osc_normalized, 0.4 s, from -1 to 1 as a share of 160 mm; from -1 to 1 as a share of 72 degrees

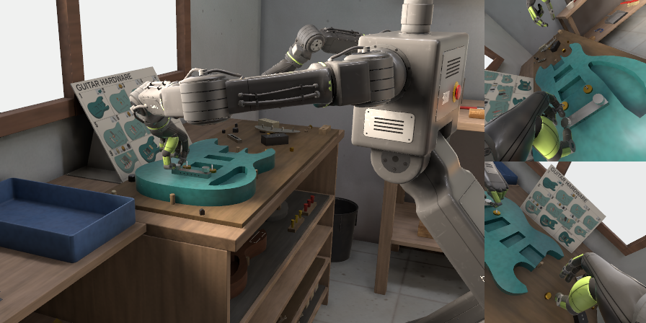R 482 -176 185, 0 1 -100, 96 29 0, 27, tips 15 26 124, 24 68 125, 6 68 125, -10 40 66, -21 39 60. L 537 216 68, -1 1 -100, -20 98 2, 13, tips 17 -28 107, 18 -66 108, 7 -45 64, -10 -42 57, -22 -42 52. Base. Camera -333 1240 496, 52 -80 -29, -84 -55 1

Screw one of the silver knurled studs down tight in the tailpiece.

[0.000, 0.000, 0.000, 0.000, 0.000, 0.000, 0.43, 0.000, 0.000, 0.000, 0.000, 0.000, 0.000, 0.000, 0.000, 0.000, 0.000, 0.000, 0.000, 0.000, 0.000, 0.000, 0.000, 0.008, -0.001, 0.002, -0.002, 0.418, 0.76, 0.000, 0.000, 0.000, 0.000, 0.000, 0.000, 0.000, 0.001, 0.033, 0.001, 0.005, 0.024, -0.004, 0.003, 0.017, 0.000, 0.000, 0.000]
